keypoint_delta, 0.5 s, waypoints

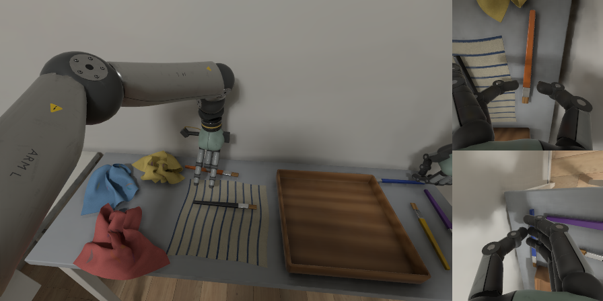R 611 503 464, 2 93 37, -8 37 -93, 0, tips 0 -9 143, 23 2 146, 0 7 146, -23 3 146. L -44 512 523, -1 100 -3, 22 3 97, 27, tips 0 24 129, 23 -103 129, 0 -21 131, -23 -101 130. Base. Camera 551, 0 66 76, 100 0 0

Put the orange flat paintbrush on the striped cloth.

R508478480478514463493508463t500502500i500500500m500499500r500500500 L500500500501500504499500495t500500499i500500500m500499500r500498499 B500500500
